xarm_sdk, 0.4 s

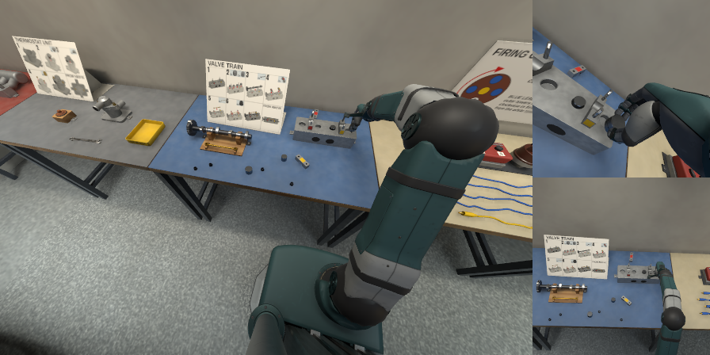R 725 -26 135, 14 -1 -99, 99 -7 14, 25, tips 15 26 124, 21 67 125, 4 67 125. Base. Camera 8 191 680, 52 14 -84, 26 -97 0
arm.set_servo_cartesian([724.7, -26.3, 135.2, 171.7, -0.2, 86.2])
arm.set_gripper_position(226)
arm.move_thumb(15.1, 26.4, 124.2)
arm.move_index(21.2, 66.7, 125.1)
arm.move_middle(4.3, 67.0, 124.9)
base.move(0.0, 0.0, 0.0)

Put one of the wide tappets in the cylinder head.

arm.set_servo_cartesian([760.6, -26.8, 114.5, 180.0, -0.4, 86.2])
arm.set_gripper_position(97)
arm.move_thumb(16.2, 41.3, 120.1)
arm.move_index(20.5, 56.9, 122.3)
arm.move_middle(4.6, 62.2, 123.1)
